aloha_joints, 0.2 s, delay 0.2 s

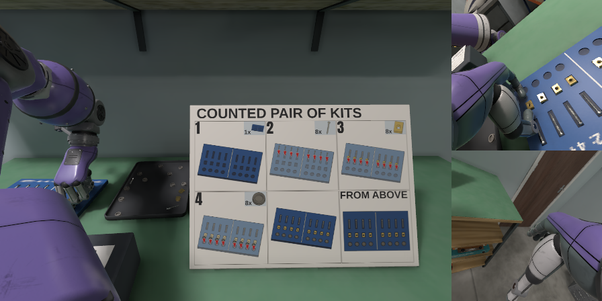R joints -52 63 134 130 106 -79 19, 332 -398 239, 18 0 -98, 98 0 18, 96, tips 15 -12 123, 21 106 124, 4 106 125, -13 107 122. L joints 15 121 -43 66 152 -89 173, 239 627 14, 5 5 -100, 71 70 7, 13, tips 18 -27 106, 18 -67 108, 7 -43 74, -10 -40 66. Torso joints 257. Base. Head 45 27. Camera 194 65 369, 63 63 -45, 71 -71 0
[0.256, 2.120, -0.748, 1.158, 2.661, -1.560, 3.013, 0.13, 0.018, -0.027, 0.106, 0.018, -0.067, 0.108, 0.007, -0.043, 0.074, -0.010, -0.040, 0.066, -0.913, 1.094, 2.339, 2.271, 1.849, -1.372, 0.329, 1.00, 0.015, -0.012, 0.123, 0.021, 0.106, 0.124, 0.004, 0.106, 0.125, -0.013, 0.107, 0.122, 0.257, 0.000, 0.000, 0.000, 0.787, 0.463]

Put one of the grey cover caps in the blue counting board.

[0.253, 2.181, -0.708, 1.204, 2.579, -1.559, 2.891, 0.13, 0.018, -0.027, 0.106, 0.018, -0.067, 0.108, 0.007, -0.043, 0.074, -0.010, -0.040, 0.066, -0.914, 1.094, 2.338, 2.271, 1.848, -1.372, 0.329, 1.00, 0.015, -0.012, 0.123, 0.021, 0.106, 0.124, 0.004, 0.106, 0.125, -0.013, 0.107, 0.122, 0.257, 0.000, 0.000, 0.000, 0.787, 0.463]
